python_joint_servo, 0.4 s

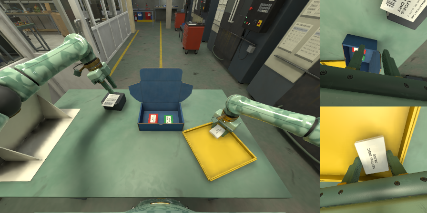R joints 67 57 -80 96 100 -93 123, 460 -330 21, -1 -1 -100, 82 57 -1, 55. L joints 90 37 -75 63 133 -110 -29, 594 248 212, 0 -32 -95, 100 -1 0, 40. Torso joints 363. Base. Head 0 46. Camera 138 0 550, 69 0 -72, 0 -100 0
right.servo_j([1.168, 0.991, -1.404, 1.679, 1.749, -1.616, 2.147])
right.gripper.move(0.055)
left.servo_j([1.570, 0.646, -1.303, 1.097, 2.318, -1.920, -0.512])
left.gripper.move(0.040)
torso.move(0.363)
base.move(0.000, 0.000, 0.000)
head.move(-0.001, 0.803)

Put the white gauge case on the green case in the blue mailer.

right.servo_j([1.310, 1.001, -1.388, 1.791, 1.920, -1.812, 2.131])
right.gripper.move(0.050)
left.servo_j([1.570, 0.644, -1.303, 1.092, 2.318, -1.920, -0.514])
head.move(0.001, 0.803)
